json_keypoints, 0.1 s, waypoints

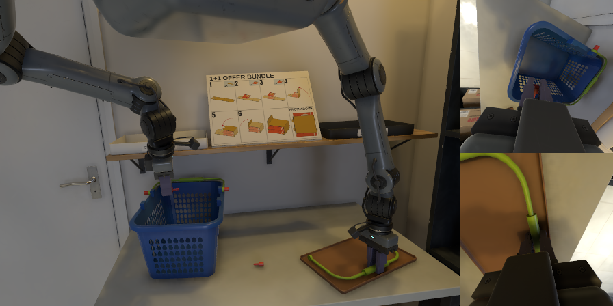R -20 -540 819, 0 0 -100, -98 21 0, 16. L 352 -45 1105, 31 -15 -94, 85 -40 34, 13. Base. Camera -351 247 1372, 78 -58 -23, -61 -79 -5
{"right": {"points": [-20.2, -539.5, 938.9, -2.6, -543.7, 818.8, -38.3, -536.0, 818.9]}, "left": {"points": [314.8, -27.1, 1217.3, 366.2, -51.5, 1110.4, 337.9, -38.1, 1098.9]}, "base": [0.0, 0.0, 0.000]}

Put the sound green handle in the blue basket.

{"right": {"points": [-19.4, -535.7, 971.1, -9.1, -537.9, 851.1, -29.0, -533.5, 851.0]}, "left": {"points": [314.9, -27.8, 1217.7, 360.6, -50.1, 1108.5, 343.4, -41.7, 1101.5]}, "base": [-0.4, -0.5, 0.001]}
